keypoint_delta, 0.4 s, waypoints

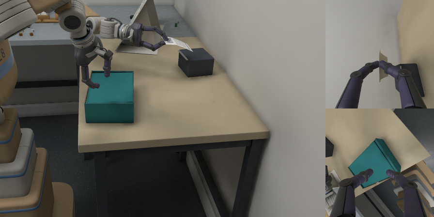R -160 483 952, 22 91 35, -54 41 -73, 30, tips 0 -24 146, 0 23 147. L 29 477 1280, 94 2 -35, -3 100 -2, 0, tips 0 6 145, 0 -6 146. Base. Camera 636, 2 52 85, 100 -5 0

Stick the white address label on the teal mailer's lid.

R541501575465496521517494512t500499500i500500500 L446495443494505487496505488t500486493i500520489 B500500500
